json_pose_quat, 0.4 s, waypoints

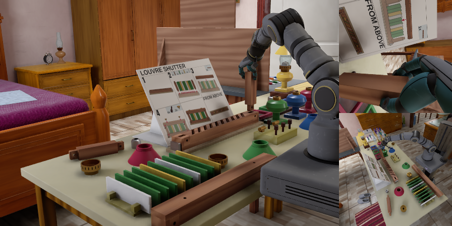R 547 -411 206, -4 -54 -84, 100 -7 0, 27, tips 13 21 104, 20 60 105, 5 61 105. Base. Camera -262 1007 479, 64 -72 -25, -75 -66 -3
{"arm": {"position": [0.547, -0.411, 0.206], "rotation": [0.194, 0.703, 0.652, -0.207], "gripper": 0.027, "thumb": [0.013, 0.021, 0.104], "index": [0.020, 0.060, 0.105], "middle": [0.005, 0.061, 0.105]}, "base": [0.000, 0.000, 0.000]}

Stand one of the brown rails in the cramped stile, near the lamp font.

{"arm": {"position": [0.545, -0.411, 0.193], "rotation": [0.198, 0.707, 0.648, -0.202], "gripper": 0.012, "thumb": [0.014, 0.038, 0.099], "index": [0.019, 0.051, 0.103], "middle": [0.005, 0.053, 0.103]}}
